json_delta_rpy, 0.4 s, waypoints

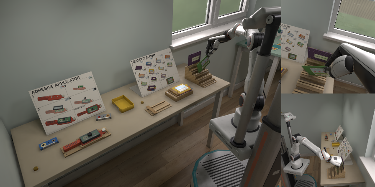R 676 -97 222, -2 40 -92, 98 20 7, 0, tips 21 56 176, 24 73 178, 9 64 89, -14 61 79, -31 59 72. Base. Camera -716 944 924, 80 -25 -54, -32 -95 -4

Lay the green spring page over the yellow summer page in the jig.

{"arm": {"position": {"x": -9.0, "y": 27.8, "z": 20.0}, "rotation": {"roll": -16.6, "pitch": -4.3, "yaw": 0.7}, "thumb": {"thumb_x": 5.4, "thumb_y": 37.9, "thumb_z": -18.0}, "index": {"index_x": 7.6, "index_y": -38.0, "index_z": -19.9}, "middle": {"middle_x": 0.0, "middle_y": -0.6, "middle_z": 0.3}, "ring": {"ring_x": -0.2, "ring_y": 0.4, "ring_z": -0.4}, "little": {"little_x": 0.8, "little_y": -0.5, "little_z": 0.4}}, "base": {"forward": 0.1, "left": -0.1, "turn_left": 0.0}}
